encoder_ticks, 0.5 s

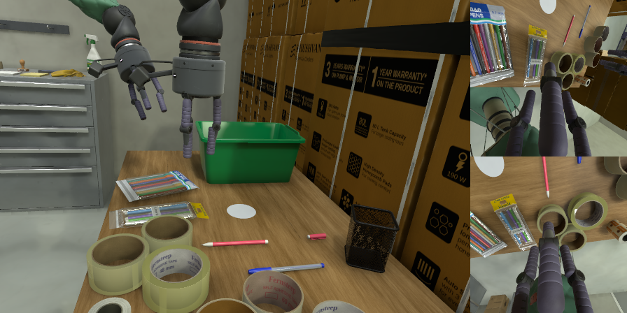R joints 34 6 18 101 -23 47 2, 391 -472 201, -1 1 -100, -37 -93 0, 38. L joints -30 45 18 75 29 45 16, 495 -252 221, -16 -61 -78, 17 -79 58, 46. Torso joints 203. Camera -6 -790 361, 81 49 -32, 53 -84 7
2436,2114,2248,3197,1787,2581,2074,38,1712,2563,2253,2901,2378,2559,2234,46,203

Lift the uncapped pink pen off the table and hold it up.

2509,2316,2299,3042,1748,2460,2295,38,1724,2701,2325,2767,2806,2565,1921,46,203
